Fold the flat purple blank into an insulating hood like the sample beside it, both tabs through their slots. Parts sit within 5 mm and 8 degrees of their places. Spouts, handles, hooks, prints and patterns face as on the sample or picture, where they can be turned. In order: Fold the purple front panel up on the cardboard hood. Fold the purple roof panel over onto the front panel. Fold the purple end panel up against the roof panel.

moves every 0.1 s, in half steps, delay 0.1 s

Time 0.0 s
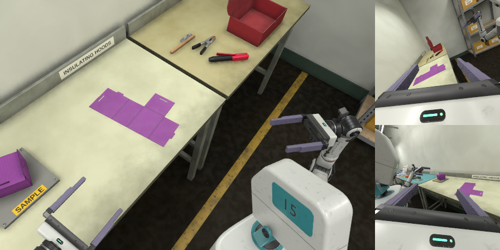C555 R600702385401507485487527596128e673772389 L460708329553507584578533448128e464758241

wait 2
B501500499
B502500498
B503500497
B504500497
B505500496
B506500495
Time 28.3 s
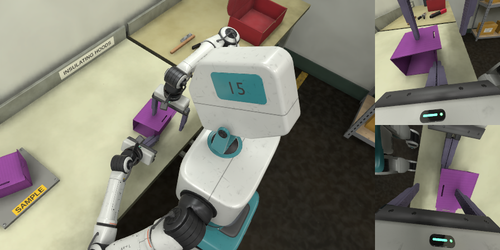C555 R505747425495600503413494549119e558682480 L495765417542550576587500452001e460746293

R493504505
R493502503
R498504500
R502506498
R504508499
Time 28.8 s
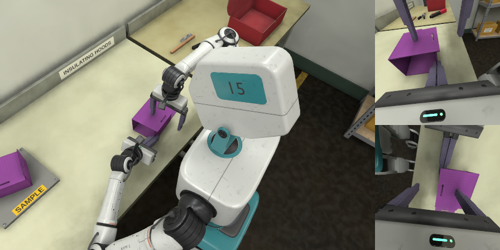C555 R504748426495600503413494549119e557683480 L495765417542550576587500452001e460746293

R504508499
R502508498
hold
hold
R501482504498506498460
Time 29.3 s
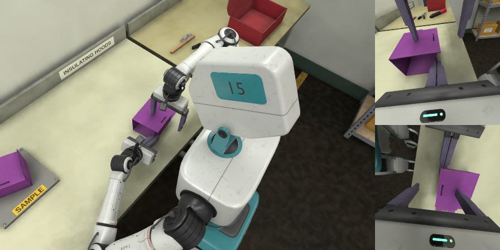C555 R504748425494600503413493549119e558683480 L495765417542550576587500452001e460746293

R500460510498512500460 L500506498
R501464518498522500460
R503482527496532497500
R503492531496536499460
R503494531498536500460
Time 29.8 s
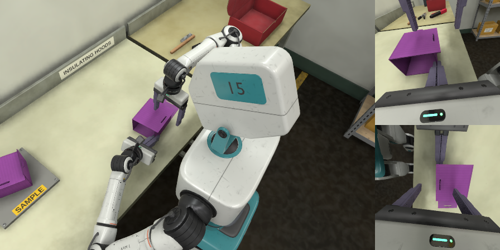C555 R505742430495600502424495565083e563681481 L495765417542550576588501452001e460746292

R503494531498536500460
R504496535496538497477
R503498539496538497500e528498505
R503500541498536500500
R504502547498536500500
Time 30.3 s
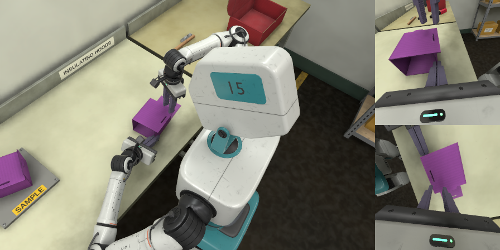C555 R505741439497600500448498586032e568682482 L495765417542550576588501452001e460746292

R506506556498536500500
R506508560496536499500
R506510560496536499500
R505510562498536498500
R506510560498536498500
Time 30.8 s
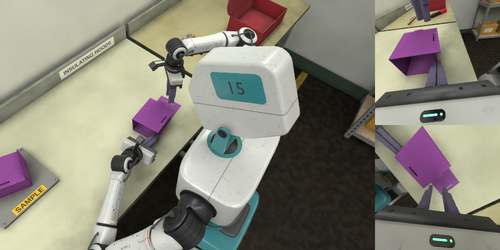C555 R507742453497600498481502598032e577685484 L495765417542550576588501452001e460746292

R504514556498536500500
R506522548498536500500
R504534535498536500500
R500544522498536500500
R500554510498536498500e506510501
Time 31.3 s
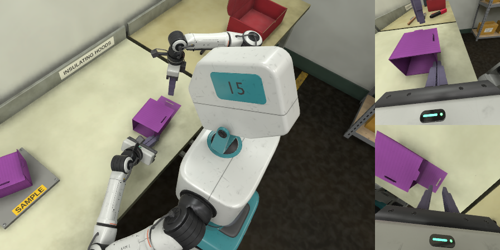C555 R508749468497600496519504598032e584689484 L495765417542550576588501452001e460746292

R500560502496536499500e506512501
R498558500498534500500e506512501
R500554500498530500500
R498530500498518500500
R500510500
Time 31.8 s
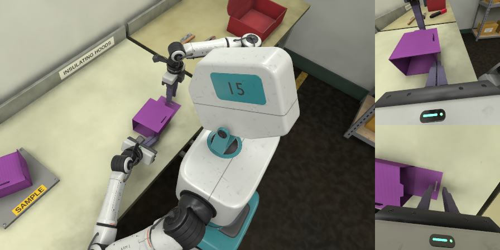C555 R508764468497600494548506588032e584692484 L495765417542550576588501452001e460747292

hold
hold
R498508498
R497518495
R497522495
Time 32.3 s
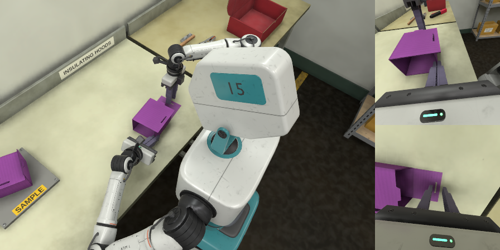C555 R508765468497600494548507587032e584692485 L495765417542550576588501452001e460747292

R496518497
R495510493
R492508488
R492506486
R492504486
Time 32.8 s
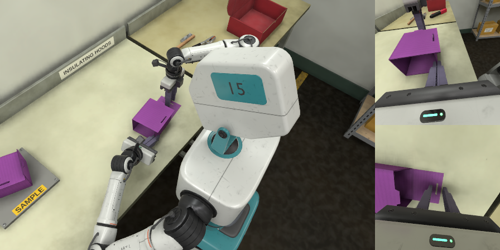C555 R507767467497600495549505587031e582693485 L495765417542550576588501452001e460747292

R496494489
R495480491
R494464489493498505500
R492456486488500508500
R491452482482500509500
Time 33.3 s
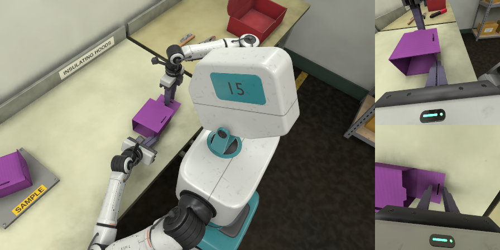C555 R506761465495600492548510587034e583692485 L495765417541550576588501452001e460747292

R488450476478500512500
R485452469473500514500
R482454464471498515500
R477460457471498515500
R474470453475500514500
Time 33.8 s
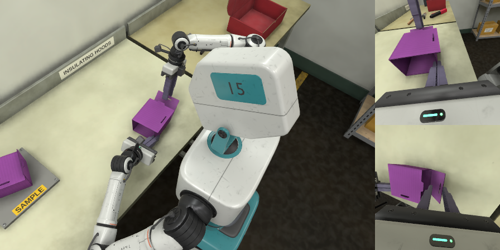C555 R502748459484594470546534582033e588691484 L495765417541550576588501452001e460746292

R472480450484500509500
R474490451491500505500
R476500455
R480508464e480490500
R485512473e484496501
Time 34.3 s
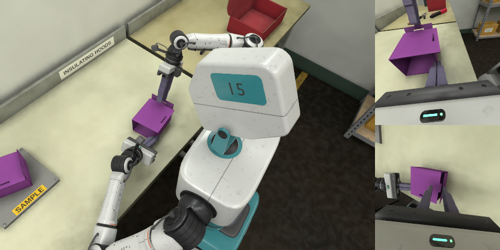C555 R497742448479591464544542580032e585691484 L495765417541550576588501452001e460747292

R489514480e490500500
R495514491e494500499
R497514493e500504500
hold
hold
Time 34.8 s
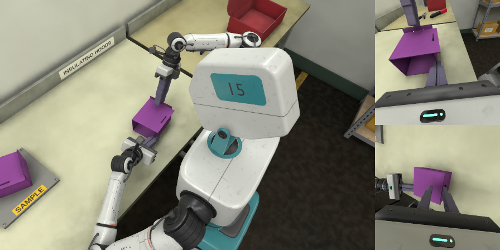C555 R495742446480591464544541580033e582689484 L495765417541550576588501452001e460747292

R498508498 L500502500
R500502500 L500498498498500500521
R500500500
hold
hold
hold
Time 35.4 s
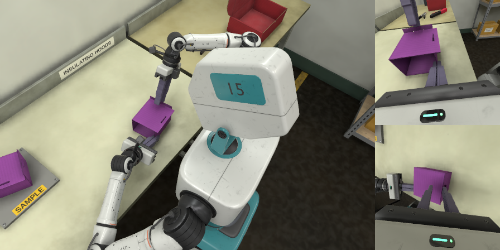C555 R495742446480591463544542579032e583689484 L495764416541550576588500452007e459746292

hold
R502498502500500500540 L498500498
R505488509500500500540 L487498479
R509474518500500500540 L477494459500500498540
R513462521500500500540 L473486448500500500540
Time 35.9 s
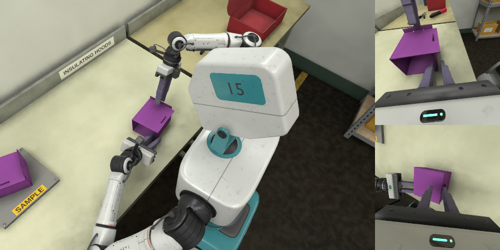C555 R496740447480591463544542579033e584689484 L493764413541550576588500452032e459745287

R513454521500500500540 L471476448500500500540
R512452522500500500540 L474458453500502500540
R512454522500500500540 L477444457500502500540
R511462520500500500540 L482446466500500500526
R508472514500498500540 L486458475
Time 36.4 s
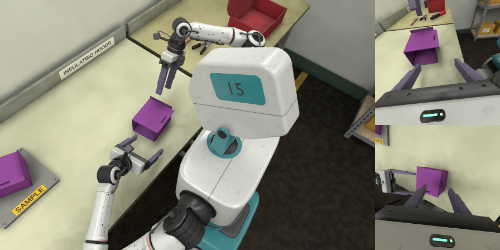C555 R499728453479591463544542579087e586686484 L486753400542550576588500452128e457736275

R503484507500498500531 L492478488
L496494497
L500500500
hold
hold
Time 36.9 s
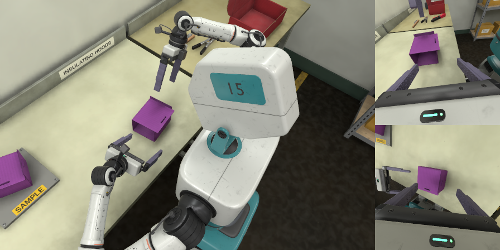C555 R500725454479591463543542580128e586686484 L485749398542550576588500452128e457734274

hold
hold
hold
hold
hold
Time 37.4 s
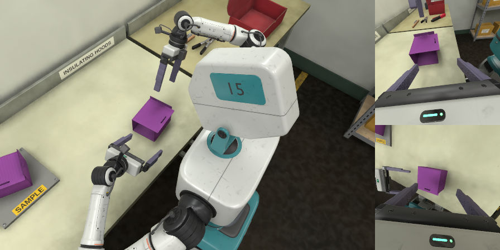C555 R500725454479591463543542580128e586686484 L485749398542550576588500452128e457734274

done
